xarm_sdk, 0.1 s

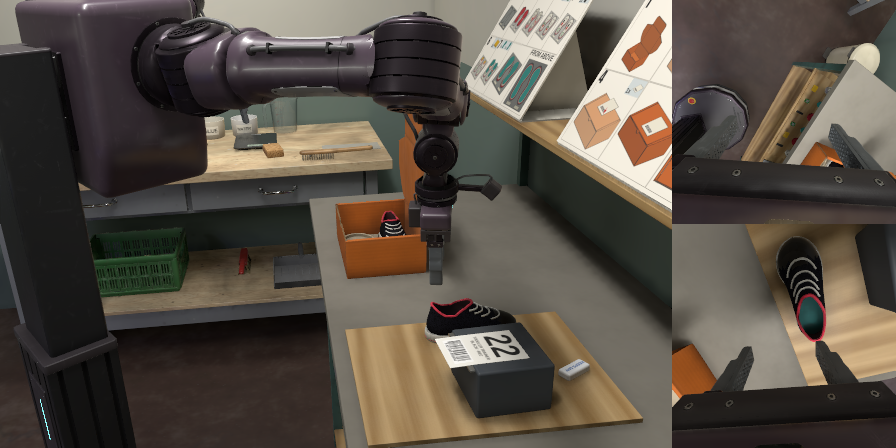R 413 -333 974, 8 5 -100, -77 -63 -9, 74. L 406 329 1116, 19 0 -98, 97 -17 19, 110. Base. Camera -344 -997 1449, 59 72 -37, 76 -64 -5
right.set_servo_cartesian([412.9, -333.3, 974.2, -174.8, -0.7, -50.9])
right.set_gripper_position(571)
left.set_servo_cartesian([405.6, 329.1, 1115.7, 169.1, -1.8, 80.4])
left.set_gripper_position(850)
base.move(0.0, 0.0, 0.0)

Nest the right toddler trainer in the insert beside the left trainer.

right.set_servo_cartesian([408.9, -374.7, 966.4, -174.5, -0.2, -43.4])
left.set_servo_cartesian([405.9, 329.0, 1115.3, 169.1, -1.8, 80.4])
